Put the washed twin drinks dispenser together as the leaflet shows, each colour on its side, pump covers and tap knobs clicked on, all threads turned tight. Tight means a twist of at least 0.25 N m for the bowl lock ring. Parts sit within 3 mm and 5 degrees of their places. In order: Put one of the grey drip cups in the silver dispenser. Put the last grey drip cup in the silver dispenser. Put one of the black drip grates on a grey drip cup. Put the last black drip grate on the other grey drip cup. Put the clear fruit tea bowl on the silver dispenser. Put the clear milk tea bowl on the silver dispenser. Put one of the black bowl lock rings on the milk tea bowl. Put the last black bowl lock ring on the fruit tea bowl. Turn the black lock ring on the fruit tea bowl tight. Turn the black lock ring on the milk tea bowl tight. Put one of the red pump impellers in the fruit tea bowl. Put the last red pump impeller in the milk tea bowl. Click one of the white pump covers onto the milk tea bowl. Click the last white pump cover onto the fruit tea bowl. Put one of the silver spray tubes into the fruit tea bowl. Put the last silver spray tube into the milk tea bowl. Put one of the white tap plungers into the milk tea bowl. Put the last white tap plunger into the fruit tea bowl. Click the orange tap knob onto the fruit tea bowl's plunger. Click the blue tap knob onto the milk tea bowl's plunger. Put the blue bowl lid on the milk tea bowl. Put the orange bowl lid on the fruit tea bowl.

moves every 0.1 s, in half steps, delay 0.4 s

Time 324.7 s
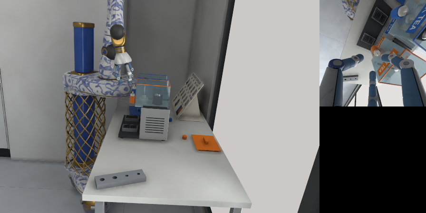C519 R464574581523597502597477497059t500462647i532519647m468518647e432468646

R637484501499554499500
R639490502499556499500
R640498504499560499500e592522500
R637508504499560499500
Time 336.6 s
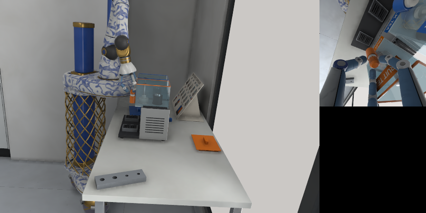C519 R471589583525597501597475503034t500475646i522512647m478513647e441471638

hold
R501498499t500504500i495497500m504497500
R503496500
R503494500499500501500t500504500i495497500m505497500
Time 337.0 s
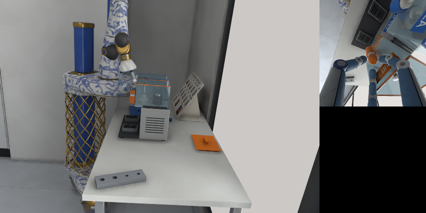C519 R471586583525597501597475503034t500475646i522512647m478513647e440470639

R503494500t500504500i495497500m505498500
Rt500504500i495497500m505498500
R503496500t500504501i495497500m505497500
R503496500501498501500t500504501i495497500m505497500
Rt500505500i495497500m505497500
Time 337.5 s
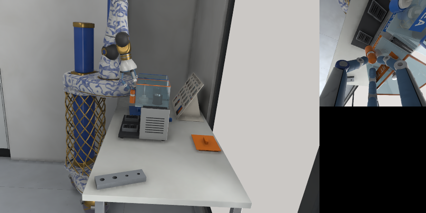C519 R471586583525597501597475503024t500480646i517510647m482510647e439470640

R500502500t500506500i495497500m505497500
R500504500t500506499i494497499m505497499
R500508500t500506500i495497500m505497500
R500510500t500505500i496498500m505497500
